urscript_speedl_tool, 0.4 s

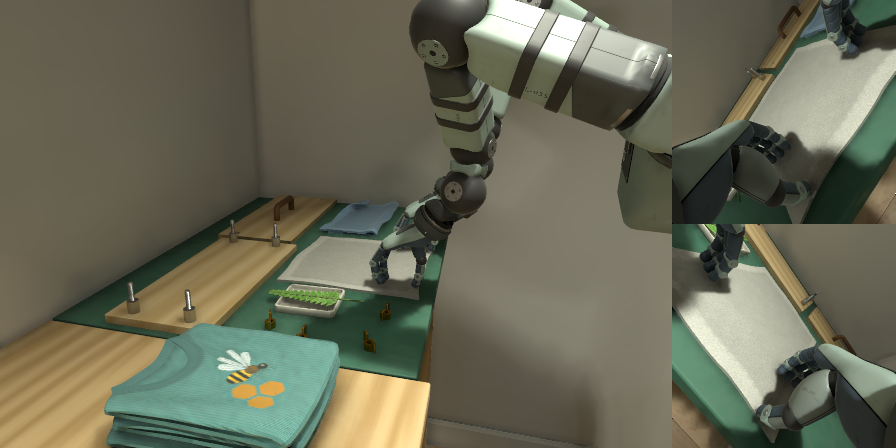R 168 357 953, -4 100 2, -98 -4 21, 44, tips 13 11 104, 17 67 105, 3 67 105, -10 68 102. L 111 360 791, -3 100 1, 89 3 -45, 44, tips 12 -11 104, 18 -67 105, 3 -68 105, -10 -68 102. Base. Camera 378, 0 31 95, 100 1 0

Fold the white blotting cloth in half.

speedl(in_tool([0.000, 0.000, 0.009, 0.00, 0.00, 0.00]), a=5) # right
rq_move(117) # right
set_thumb([0.000, 0.000, 0.000]) # right
set_index([0.000, 0.000, 0.000]) # right
set_middle([0.000, 0.000, 0.000]) # right
set_ring([0.000, 0.000, 0.000]) # right
speedl(in_tool([0.000, 0.000, 0.009, 0.00, 0.00, 0.00]), a=5) # left
rq_move(116) # left
set_thumb([0.000, 0.000, 0.000]) # left
set_index([0.000, 0.000, 0.000]) # left
set_middle([0.000, 0.000, 0.000]) # left
set_ring([0.000, 0.000, 0.000]) # left
set_base([0.000, 0.000, 0.000])
